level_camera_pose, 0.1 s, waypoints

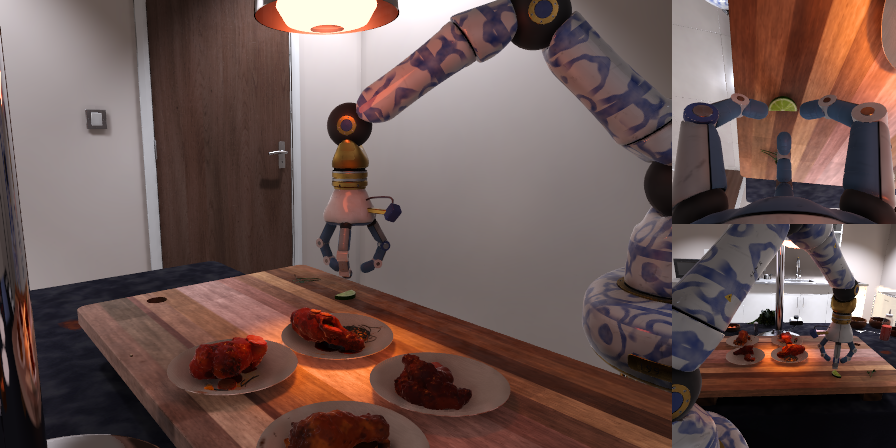R 24 242 864, 1 100 0, -95 0 -31, 39, tips 0 -28 133, 24 14 133, -23 14 132. Camera 377, 0 18 98, 100 0 0
R506561466501600500405500469039t500500500i500500500m500500500

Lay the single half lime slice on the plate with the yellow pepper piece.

R505561466500600500405500468040
